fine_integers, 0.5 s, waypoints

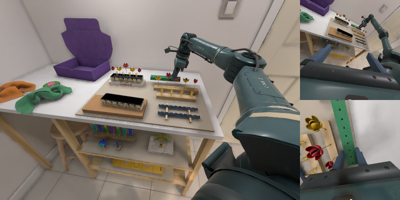R 552 -543 865, 20 12 -97, 72 -69 7, 33. L 294 147 1107, 45 -79 -43, -77 -58 27, 110. Base. Head -35 37. Camera 100 -50 1185, 65 -46 -60, -58 -82 0
55179,-54266,86475,-28413,-12228,-3587,3277,29424,14701,110723,20517,-8120,10861,11000,0,0,0,-6159,6444

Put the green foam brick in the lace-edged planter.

54983,-52056,94685,-28494,-12183,-3403,3257,37706,10630,106213,18960,-10420,10761,11000,-2,20,-1,-6152,6439
